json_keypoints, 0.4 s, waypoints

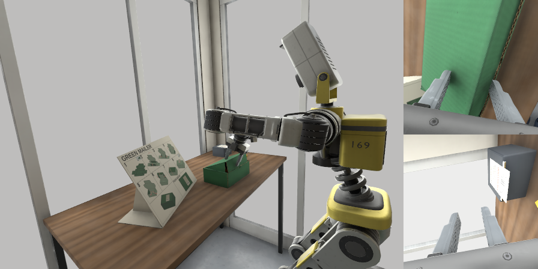R 643 -404 166, 94 31 -13, -10 -10 -99, 33. L 457 13 118, 40 1 -92, -92 -1 -40, 60. Base. Camera -84 850 438, 66 -74 -17, -75 -66 -7
{"right": {"points": [530.5, -441.3, 181.7, 646.1, -400.9, 192.3, 640.6, -406.4, 139.8]}, "left": {"points": [409.8, 12.2, 228.4, 420.6, 12.6, 102.3, 494.1, 13.7, 134.0]}, "base": [0.0, 0.0, 0.000]}

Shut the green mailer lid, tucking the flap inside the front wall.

{"right": {"points": [543.0, -443.7, 174.0, 661.3, -415.8, 192.0, 657.6, -416.5, 139.0]}, "left": {"points": [423.5, 13.5, 234.1, 398.0, 12.4, 107.4, 492.4, 13.9, 124.8]}}
